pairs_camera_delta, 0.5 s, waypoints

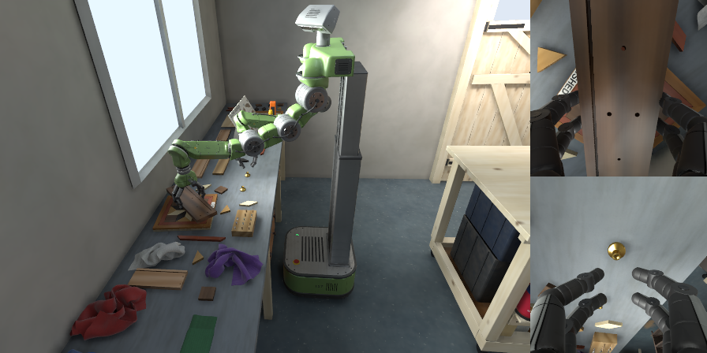R -97 -64 1732, 9 97 24, 98 -13 15, 34, tips 19 -25 147, 18 25 146, -18 25 146, -18 -24 147. L -342 106 1425, 5 86 51, -78 35 -51, 88, tips 19 53 147, 18 -51 147, -18 -51 147, -18 53 146. Base. Camera 1729, -5 -86 -51

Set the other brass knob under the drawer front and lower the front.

R: position x=-66 y=-80 z=+60 rotation rx=+11.5 ry=+11.6 rz=+6.9 grip=+1 thumb thumb_x=+0 thumb_y=+0 thumb_z=+1 index index_x=+0 index_y=+0 index_z=+0 middle middle_x=+0 middle_y=-1 middle_z=+0 ring ring_x=+0 ring_y=+0 ring_z=-1 | L: position x=+72 y=-75 z=+70 rotation rx=+1.8 ry=+14.6 rz=+6.0 grip=-16 thumb thumb_x=+0 thumb_y=-27 thumb_z=-2 index index_x=-1 index_y=+47 index_z=-9 middle middle_x=-1 middle_y=+47 middle_z=-9 ring ring_x=-1 ring_y=-51 ring_z=-10 | base forward=+0 left=+0 turn_left=+0.0
